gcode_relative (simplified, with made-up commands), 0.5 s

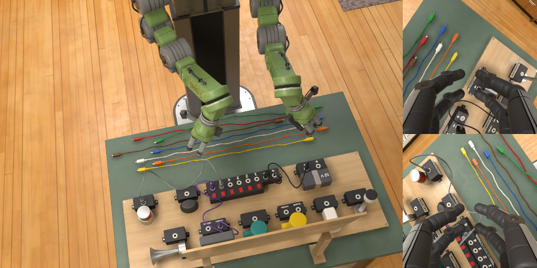R 523 -148 194, 6 -34 -94, -84 50 -24, 14, tips 18 -15 147, 18 15 147, -18 15 147, -18 -16 146. L 530 231 192, 7 35 -94, 85 47 24, 15, tips 18 16 147, 18 -15 147, -18 -16 147, -18 15 147. Base. Camera 1219 -164 1496, -49 3 -87, 19 98 -8

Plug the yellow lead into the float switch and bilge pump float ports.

T1 G91 G1 X-29.5 Y-109.7 Z-32.7 A-9.9 B9.3 C13.4 S14.3
T2 G91 G1 X-24.6 Y-13.3 Z-32.9 A10.2 B8.7 C-14.1 S15.2
